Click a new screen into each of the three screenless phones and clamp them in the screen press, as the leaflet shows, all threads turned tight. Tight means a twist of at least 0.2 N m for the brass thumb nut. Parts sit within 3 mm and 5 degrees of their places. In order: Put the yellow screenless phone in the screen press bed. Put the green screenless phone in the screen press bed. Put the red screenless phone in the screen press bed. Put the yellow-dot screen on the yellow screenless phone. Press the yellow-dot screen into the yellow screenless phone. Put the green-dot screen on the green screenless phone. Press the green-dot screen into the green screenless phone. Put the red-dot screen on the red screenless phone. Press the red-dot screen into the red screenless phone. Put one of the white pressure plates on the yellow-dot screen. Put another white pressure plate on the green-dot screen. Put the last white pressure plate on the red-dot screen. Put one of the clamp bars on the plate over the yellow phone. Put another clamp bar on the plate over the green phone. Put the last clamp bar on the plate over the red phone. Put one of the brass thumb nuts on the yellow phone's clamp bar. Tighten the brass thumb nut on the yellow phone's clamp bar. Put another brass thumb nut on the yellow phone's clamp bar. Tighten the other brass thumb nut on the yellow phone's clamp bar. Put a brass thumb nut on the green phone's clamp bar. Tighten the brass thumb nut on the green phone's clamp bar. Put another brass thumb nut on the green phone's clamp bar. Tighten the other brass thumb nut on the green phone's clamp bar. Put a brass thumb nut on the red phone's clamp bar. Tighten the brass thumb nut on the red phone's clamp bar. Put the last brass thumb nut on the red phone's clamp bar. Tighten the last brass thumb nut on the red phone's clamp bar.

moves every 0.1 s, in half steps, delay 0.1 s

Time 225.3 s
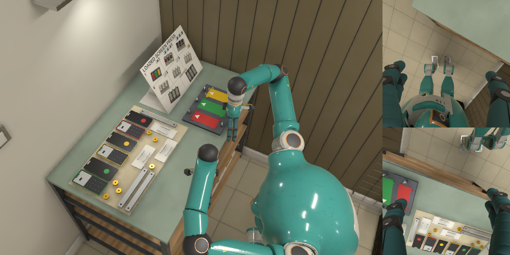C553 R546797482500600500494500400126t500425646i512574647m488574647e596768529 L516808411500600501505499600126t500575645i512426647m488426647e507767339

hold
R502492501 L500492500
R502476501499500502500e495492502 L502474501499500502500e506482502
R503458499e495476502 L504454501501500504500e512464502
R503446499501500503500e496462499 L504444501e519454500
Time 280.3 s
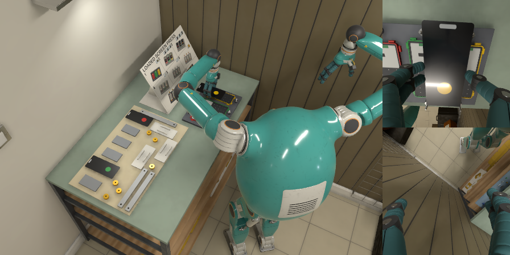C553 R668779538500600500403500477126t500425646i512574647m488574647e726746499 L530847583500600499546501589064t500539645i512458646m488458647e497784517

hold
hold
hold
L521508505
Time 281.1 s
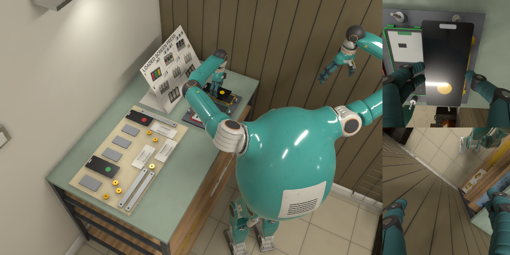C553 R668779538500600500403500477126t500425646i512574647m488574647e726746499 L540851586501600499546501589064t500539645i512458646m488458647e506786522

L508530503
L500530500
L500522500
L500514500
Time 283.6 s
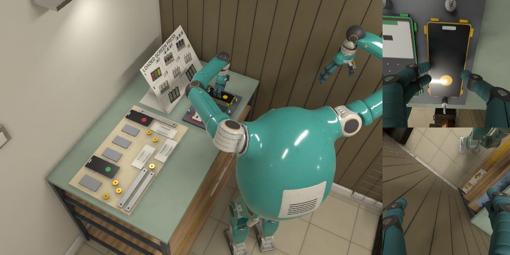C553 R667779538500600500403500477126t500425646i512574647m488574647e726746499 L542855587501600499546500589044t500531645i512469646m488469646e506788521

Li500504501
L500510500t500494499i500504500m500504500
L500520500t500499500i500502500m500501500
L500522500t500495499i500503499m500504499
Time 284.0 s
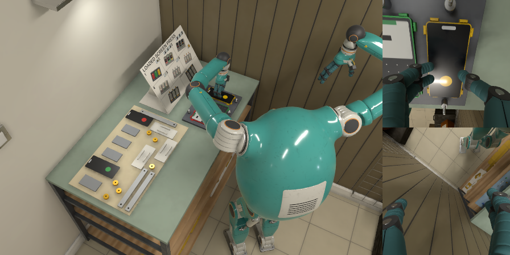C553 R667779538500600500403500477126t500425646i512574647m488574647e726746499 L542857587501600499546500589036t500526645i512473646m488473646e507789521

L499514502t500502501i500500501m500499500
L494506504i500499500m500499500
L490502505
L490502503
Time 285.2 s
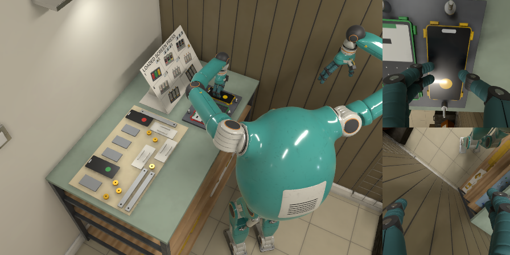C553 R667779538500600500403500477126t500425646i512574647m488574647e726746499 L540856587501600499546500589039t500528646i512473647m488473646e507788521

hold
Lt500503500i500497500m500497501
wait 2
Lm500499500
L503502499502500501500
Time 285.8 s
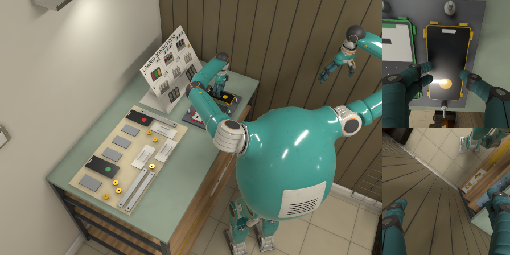C553 R667779538500600500403500477126t500425646i512574647m488574647e726746499 L540856587501600499546500589044t500531646i512470647m488470647e507788521

L505504498
L506506496
L503510497
L500516500
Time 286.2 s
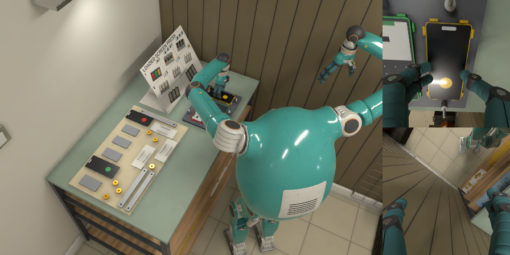C553 R667779538500600500403500477126t500425646i512574647m488574647e726746499 L541857587501600500546499589044t500531646i512470647m488470647e507789521

L499518502
L500518500
L500522500
L500524500
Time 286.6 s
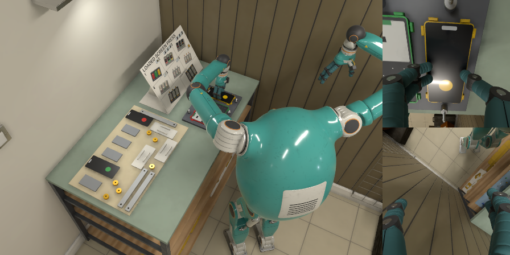C553 R668779538500600500403500477126t500425646i512574647m488574647e726746499 L541859587501600500546500589045t500531646i512470646m488470646e508790521

hold
hold
hold
hold
L498494499t500510500i500490501m500490501
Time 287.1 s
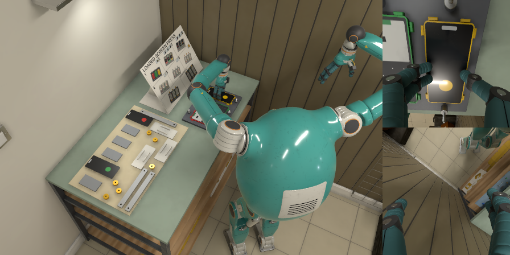C553 R668779538500600500403500477126t500425646i512574647m488574647e726746499 L541859587500600499546500589045t500531645i512470646m488470646e508790522

L495464496t500521499i500479500m500479500
L479430486t500518500i500477500m500478500
L457418466t500509500i500489500m500489500
L429450443i500498500m500498500
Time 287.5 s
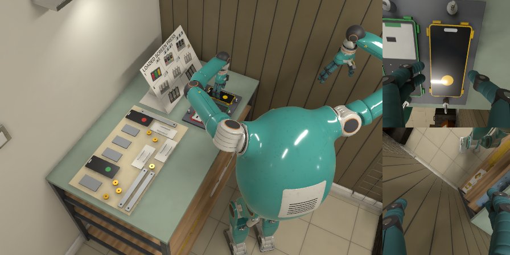C553 R668779539500600500403500477126t500425646i512574647m488574647e726746499 L538849585501600500546499589082t500549645i512450647m488451647e499784518

L409486428500500500500i500503500m500502500
L399504420
L399502420
L399502418
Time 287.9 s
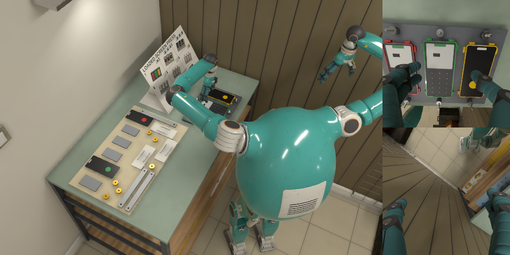C553 R667779538500600500403500477126t500425646i512574647m488574647e726746499 L519845569501600501546499589081t500549646i512452647m488451647e478782502

L399502418
L399504418
L399504418e446468401
L399504420e456462402
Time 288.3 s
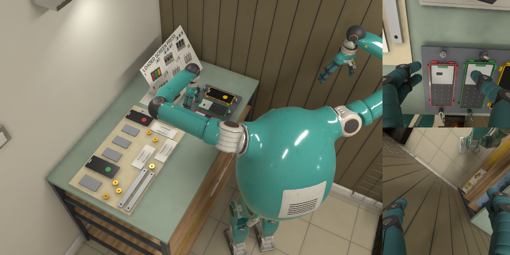C553 R667779538500600500403500477126t500425646i512574647m488574647e726746499 L497845550501600501546499589081t500549646i512452647m488451647e464776480

L401502421499498497500
L401502419
L399502418
L401504421
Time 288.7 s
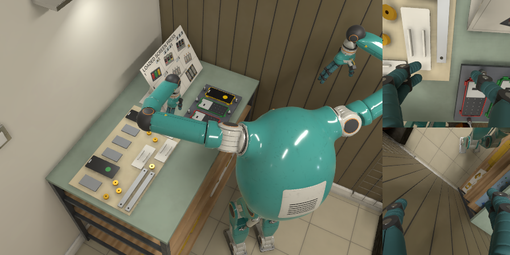C553 R668779538500600500403500477126t500425646i512574647m488574647e726746499 L475846532502600501545498589081t500549646i512452647m488451647e458768459

L400504423
L399504420
L401502419
L401502419
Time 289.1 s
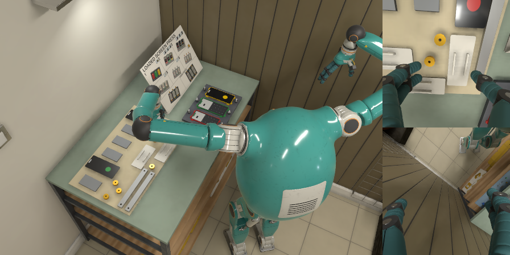C553 R668779538500600500403500477126t500425646i512574647m488574647e726746499 L453846515501600501545499589081t500549646i512452647m488451647e459759444

L401502421
L401504421501500498500
L399504420
L399504420
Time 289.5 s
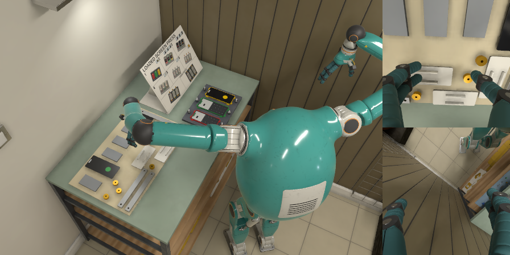C553 R668779538500600500403500477126t500425646i512574647m488574647e726746499 L431846497502600501545498589081t500549646i512452647m488451647e461754437

L401506421
L404514424500498500500
L411522429
L422530439
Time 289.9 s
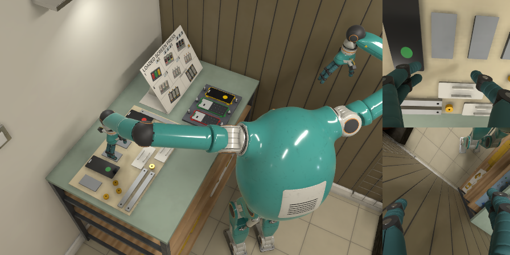C553 R668779538500600500403500477126t500425646i512574647m488574647e726746499 L410848479502600501544498590081t500549646i512452647m488451647e460757437

L437534450
L456534463
L469530474
L484518486
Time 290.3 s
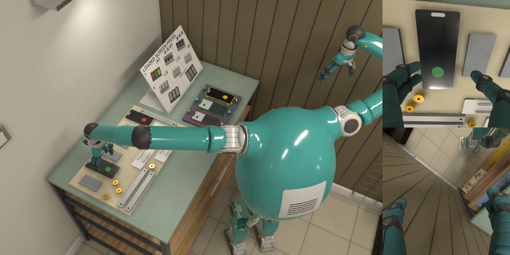C553 R667779538500600500403500477126t500425646i512574647m488574647e726746499 L397855469502600501545498589081t500549646i512452647m488451647e458767440

L495506496
hold
hold
L509496516507500498500
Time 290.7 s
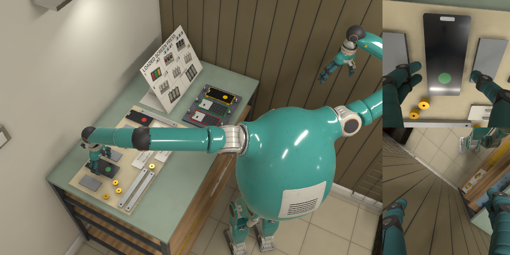C553 R668779538500600500403500477126t500425646i512574647m488574647e726746499 L396857468502600501545498589081t500549646i512452647m488451647e457768440

L517492531515500495500
L521490537517500493500
L521494537515500493500
L513510524510500495500
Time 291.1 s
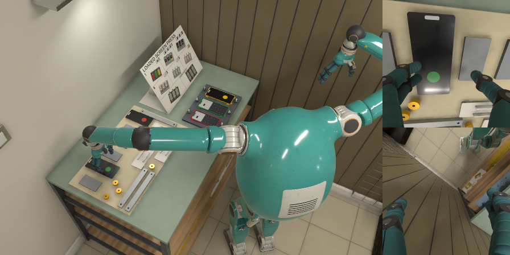C553 R668779538500600500403500477126t500425646i512574647m488574647e726746499 L399855475505599511544488589081t500549646i512452647m488451647e458766440

Re501500498 L506526508e499512510
L501522498
L498506495
L495506490
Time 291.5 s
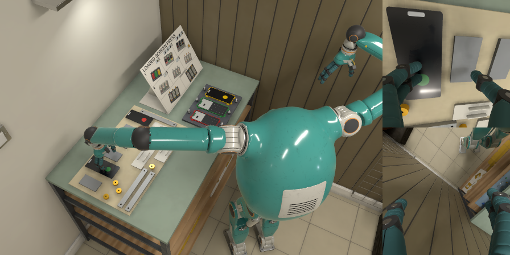C553 R668779538500600500403500477126t500425646i512574647m488574647e726746499 L401858476507599514544485588080t500549646i512453647m488452647e457767441

L492504487i500498500
L493492489m500498500
L497478490498500499500
L491480482492500504500
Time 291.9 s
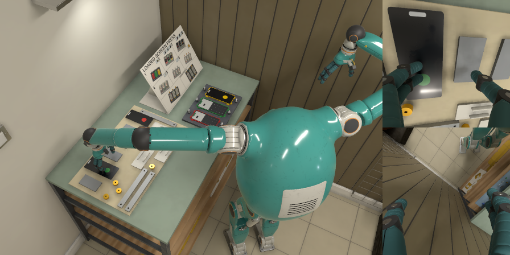C553 R667779538500600500403500477126t500425646i512574647m488574647e726746499 L399857474507599514544485588080t500550646i512452647m488452647e458766440

L485492471487500508500
L483500464482500509500
L482500466482500509500
L488500479487500506500
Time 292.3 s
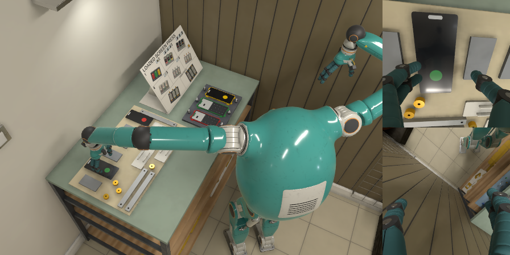C553 R667779538500600500403500477126t500425646i512574647m488574647e726746499 L396855468502600503545496589081t500550646i512452647m488452647e458765440

hold
hold
hold
L500514500
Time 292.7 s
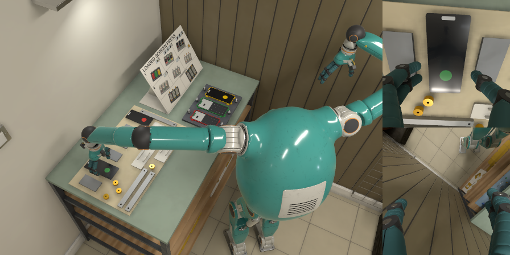C553 R668779538500600500403500477126t500425646i512574647m488574647e726746499 L395855466500600499545501589081t500550646i512451647m488452647e458765440

L501526498502498501500
L501524498
L500516500
L500516500
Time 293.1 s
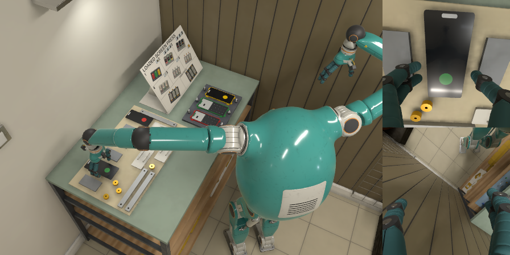C553 R667779538500600500403500477126t500425646i512574647m488574647e726746499 L395859466500600500544500590081t500550646i512451647m488452647e457768440

L500518500
L500514500
L500510500
Li500501500
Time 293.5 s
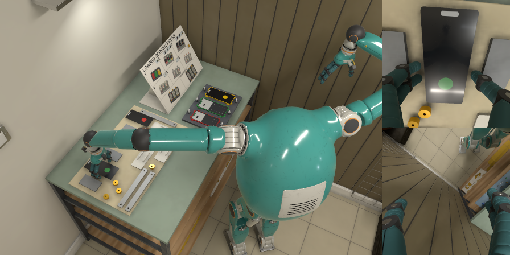C553 R668779538500600500403500477126t500425646i512574647m488574647e726746499 L395862466500600500544500590081t500550646i512452646m488452647e457770441

hold
hold
Lt500495500i500505500m500505500
hold
Li500506500m500505500
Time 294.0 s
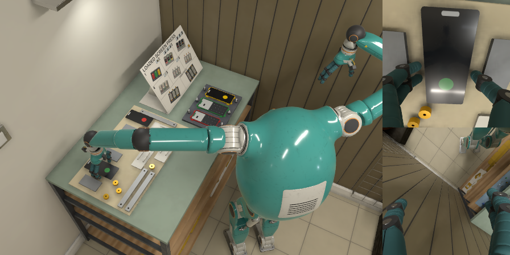C553 R668779538500600500403500477126t500425646i512574647m488574647e726746499 L395862466499600499544501590077t500547646i512453646m488453646e457770441

Lt500498500i500506500m500505500
Lt500498500m500505500
L501504504i500506500m500505500
L501506504t500496500m500505501
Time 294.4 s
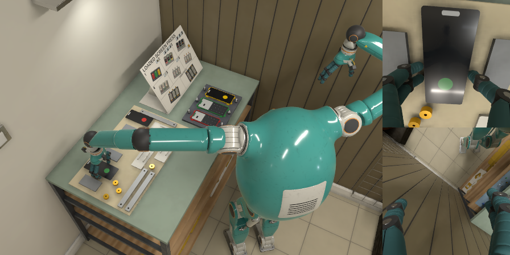C553 R668779538500600500403500477126t500425646i512574647m488574647e726746499 L395862465499600499544501590072t500544646i512456646m488455646e457770441

Lt500495500i500505501m500505501
Lt500501500i500505501
L501508504t500501500i500500501m500505500
Lt500497500i500503500m500502500
Lt500492500i500504500m500504500
Lt500492499m500503500
Lt500494499i500505500m500504500
Lm500505500
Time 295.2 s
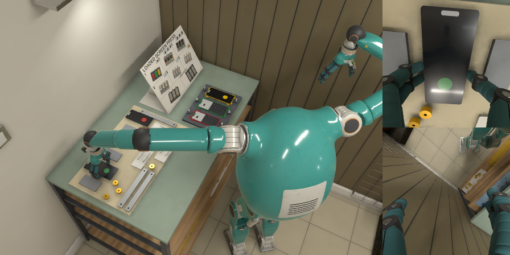C553 R668779538500600500403500477126t500425646i512574647m488574647e726746499 L395862465499600499544501590069t500542645i512457646m488456647e457770441

Li500506500
Lt500495500
L501494503
L501468503
L506436506
L522414516
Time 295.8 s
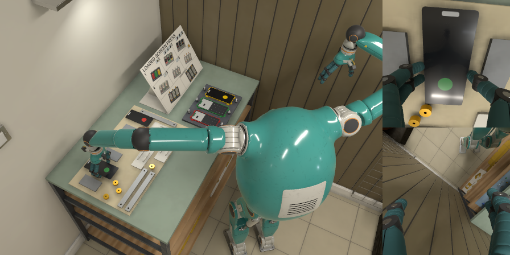C553 R667779538500600500403500477126t500425646i512574647m488574647e726746499 L395858466499600500544500590068t500543646i512457647m488457647e458765439

L548424534
L575458558
L593486573
L598494577498500499500
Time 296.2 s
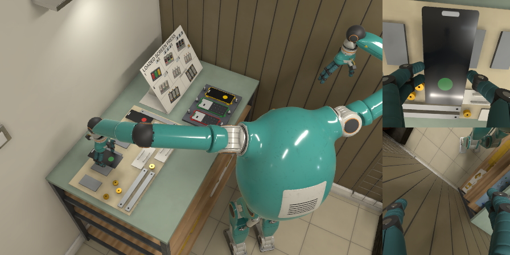C553 R668779538500600500403500477126t500425646i512574647m488574647e726746499 L408845476499600500544500590068t500543646i512457647m488457647e461753435

L599494575
L599496575
L599496575
L598496577
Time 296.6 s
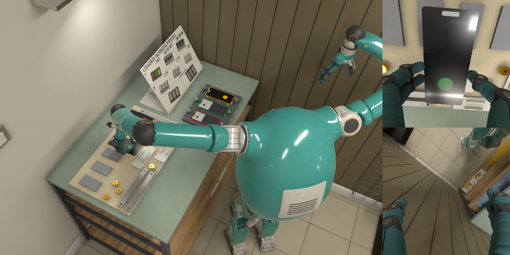C553 R668779538500600500403500477126t500425646i512574647m488574647e726746499 L429844492499600500544501590068t500543646i512457647m488457647e461751435

L598496577500502500500
L597496574
L597496574
L596496576
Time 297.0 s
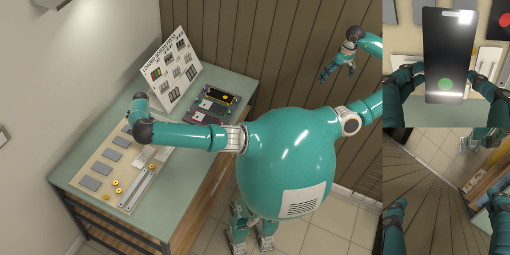C553 R667779538500600500403500477126t500425646i512574647m488574647e726746499 L451844509499600500545501589068t500543646i512457647m488457647e459758442

L596496576e492542565
L596496576
L598494577
L597496574
